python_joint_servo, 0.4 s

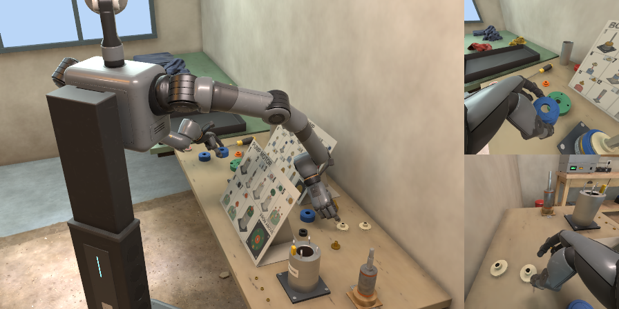R joints 53 65 -113 51 -98 60 8, 388 -645 845, 25 -49 -84, -95 -31 -11, 24, tips 17 18 124, 26 74 125, 6 44 75, -13 41 67. L joints 41 23 -82 84 -3 -56 138, 562 -84 905, 19 -54 -82, -90 -44 7, 34, tips 16 -12 124, 26 -79 125, 6 -45 65, -13 -41 58. Torso joints 816. Base. Camera -1019 -917 1857, 79 39 -48, 43 -90 -2
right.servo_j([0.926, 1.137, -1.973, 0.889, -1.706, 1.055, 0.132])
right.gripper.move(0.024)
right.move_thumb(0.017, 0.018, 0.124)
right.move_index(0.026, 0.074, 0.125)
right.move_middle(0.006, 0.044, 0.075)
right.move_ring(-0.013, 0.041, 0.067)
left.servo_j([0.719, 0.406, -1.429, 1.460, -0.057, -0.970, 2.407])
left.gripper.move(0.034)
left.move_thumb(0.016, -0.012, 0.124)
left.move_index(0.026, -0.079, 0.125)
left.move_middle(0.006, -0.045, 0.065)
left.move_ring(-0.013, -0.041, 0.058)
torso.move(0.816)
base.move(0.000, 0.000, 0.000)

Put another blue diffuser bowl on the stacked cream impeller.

right.servo_j([0.927, 1.138, -1.973, 0.890, -1.706, 1.056, 0.132])
right.gripper.move(0.023)
right.move_index(0.026, 0.074, 0.124)
left.servo_j([0.808, 0.378, -1.419, 1.623, 0.056, -1.076, 2.276])
left.gripper.move(0.019)
left.move_thumb(0.018, -0.025, 0.123)
left.move_index(0.025, -0.065, 0.123)
left.move_middle(0.006, -0.044, 0.063)
left.move_ring(-0.013, -0.042, 0.056)
